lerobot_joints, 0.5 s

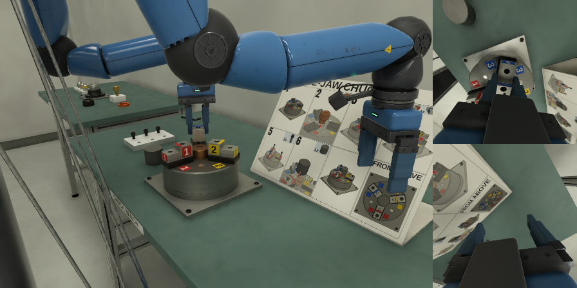R joints 15 17 79 0 -95 13, 524 -334 143, 0 0 -100, -47 -88 0, 94. L joints -22 -6 106 1 -100 88, 376 93 141, -1 -1 -100, 91 -42 0, 32. Torso joints 845. Base. Camera 16 -622 398, 47 81 -35, 86 -51 -3
{"right_j1.pos": 15.0, "right_j2.pos": 16.6, "right_j3.pos": 79.0, "right_j4.pos": 0.0, "right_j5.pos": -95.4, "right_j6.pos": 13.0, "right_grip.pos": 100, "left_j1.pos": -22.1, "left_j2.pos": -5.5, "left_j3.pos": 105.7, "left_j4.pos": 0.7, "left_j5.pos": -100.4, "left_j6.pos": 87.5, "left_grip.pos": 34, "t1.pos": 845.0, "forward.pos": 0.0, "left.pos": 0.0, "turn_left.pos": 0.0}

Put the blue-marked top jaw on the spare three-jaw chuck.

{"right_j1.pos": 15.0, "right_j2.pos": 16.5, "right_j3.pos": 79.1, "right_j4.pos": 0.0, "right_j5.pos": -95.5, "right_j6.pos": 13.0, "right_grip.pos": 100, "left_j1.pos": -22.1, "left_j2.pos": -5.5, "left_j3.pos": 103.6, "left_j4.pos": 0.6, "left_j5.pos": -98.3, "left_j6.pos": 87.5, "left_grip.pos": 17, "t1.pos": 845.1, "forward.pos": -0.1, "left.pos": 0.2, "turn_left.pos": 0.0}
